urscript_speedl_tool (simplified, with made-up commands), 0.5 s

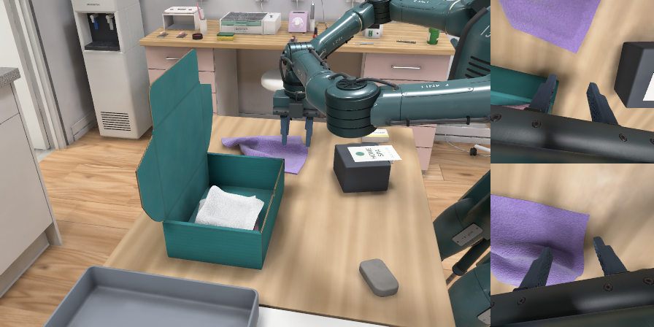R 134 558 1171, -6 100 4, 93 4 37, 62. L 111 496 974, 0 100 -1, 98 0 -20, 47. Base. Camera 1411, -2 50 87, 100 3 0

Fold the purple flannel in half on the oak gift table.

right: speedl(in_tool([0.030, 0.019, 0.004, -0.06, -0.06, 0.50]), a=5)
right: rq_move(129)
left: speedl(in_tool([0.058, -0.008, 0.061, 0.01, 0.00, 0.28]), a=5)
left: rq_move(146)
set_base([0.000, 0.000, 0.000])
